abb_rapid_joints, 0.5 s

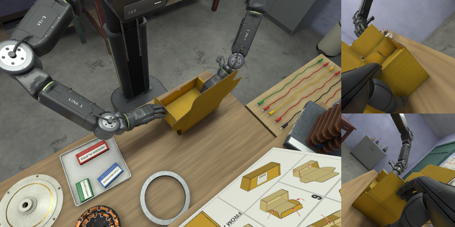R joints 70 63 -96 91 -24 51 76, 463 -190 117, 5 47 -88, 0 88 47, 61, tips 13 2 105, 18 76 106, 4 76 105, -11 77 102, -23 77 91. L joints 88 39 -135 92 -9 23 71, 451 111 15, 2 -16 -99, -1 99 -17, 5, tips 14 -30 103, 17 -48 104, 4 -48 104, -11 -48 102, -23 -53 91. Torso joints 752. Base. Camera 762 -368 778, -36 32 -88, 57 82 6
T_ROB_R: MoveAbsJ [69.7,62.6,-96.1,90.8,-24.2,51.1,75.7], vmax, fine, tool0;
T_ROB_R: g_MoveTo 61.4;
T_ROB_R: Set_thumb [12.8,2.1,104.7];
T_ROB_R: Set_index [17.8,76.5,105.6];
T_ROB_R: Set_middle [3.6,75.8,105.1];
T_ROB_R: Set_ring [-10.7,77.2,102.2];
T_ROB_R: Set_little [-22.9,77.0,91.0];
T_ROB_L: MoveAbsJ [88.4,38.5,-135.1,92.0,-9.5,23.2,71.2], vmax, fine, tool0;
T_ROB_L: g_MoveTo 5.3;
T_ROB_L: Set_thumb [13.5,-30.1,103.4];
T_ROB_L: Set_index [17.2,-47.8,104.3];
T_ROB_L: Set_middle [3.7,-48.2,104.2];
T_ROB_L: Set_ring [-10.8,-47.6,101.9];
T_ROB_L: Set_little [-23.2,-53.2,91.3];
Set_torso [751.6];
Set_base [0.0,0.0,0.0];

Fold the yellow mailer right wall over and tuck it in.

T_ROB_R: MoveAbsJ [69.3,51.9,-97.5,90.8,-27.0,45.3,81.3], vmax, fine, tool0;
T_ROB_R: g_MoveTo 61.8;
T_ROB_R: Set_thumb [12.9,1.9,104.7];
T_ROB_R: Set_index [17.8,75.7,105.3];
T_ROB_R: Set_middle [3.6,76.1,105.1];
T_ROB_R: Set_ring [-10.7,77.0,102.2];
T_ROB_R: Set_little [-22.9,77.9,90.0];
T_ROB_L: MoveAbsJ [87.2,37.7,-135.1,90.6,-9.3,23.3,71.1], vmax, fine, tool0;
T_ROB_L: g_MoveTo 0.0;
T_ROB_L: Set_thumb [14.4,-41.9,98.5];
T_ROB_L: Set_index [17.0,-42.8,102.2];
T_ROB_L: Set_middle [3.8,-46.3,102.9];
T_ROB_L: Set_ring [-10.5,-45.7,100.9];
T_ROB_L: Set_little [-22.6,-52.5,91.2];
